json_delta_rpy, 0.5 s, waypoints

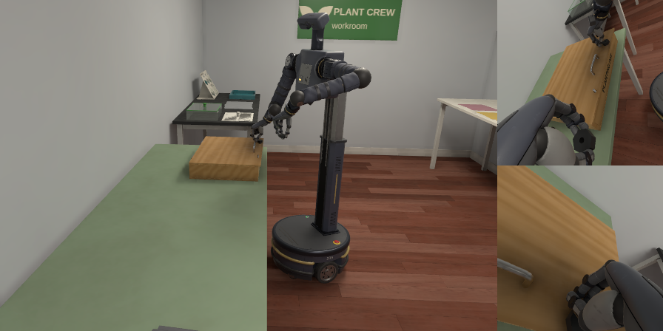R 376 -100 917, 0 0 -100, 80 -59 0, 0, tips 31 51 117, 23 51 123, 4 51 121, -10 43 56, -22 42 51. L 440 383 1082, 0 0 -100, -27 96 0, 26, tips 15 -25 124, 24 -66 125, 7 -66 125, -10 -43 56, -22 -42 51. Base. Camera 1304 2096 1588, -35 -88 -33, -93 37 2

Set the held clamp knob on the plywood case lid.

{"right": {"position": {"x": -1.1, "y": 0.1, "z": 0.9}, "thumb": {"thumb_x": -14.1, "thumb_y": -11.7, "thumb_z": 4.2}, "index": {"index_x": -1.0, "index_y": -0.3, "index_z": 1.9}, "middle": {"middle_x": 1.4, "middle_y": 1.6, "middle_z": 2.4}, "ring": {"ring_x": 0.0, "ring_y": 1.0, "ring_z": -2.0}, "little": {"little_x": 0.0, "little_y": 1.0, "little_z": -1.5}}, "left": {"position": {"x": -1.1, "y": 0.5, "z": 0.4}, "rotation": {"roll": 0.0, "pitch": -0.1, "yaw": 0.0}, "grip": 0.11, "thumb": {"thumb_x": 2.0, "thumb_y": -21.0, "thumb_z": -7.0}, "index": {"index_x": -1.7, "index_y": 7.4, "index_z": -2.0}, "middle": {"middle_x": -1.0, "middle_y": 13.0, "middle_z": -6.0}, "ring": {"ring_x": -0.1, "ring_y": -0.2, "ring_z": -0.3}, "little": {"little_x": 0.7, "little_y": 0.8, "little_z": 0.7}}}
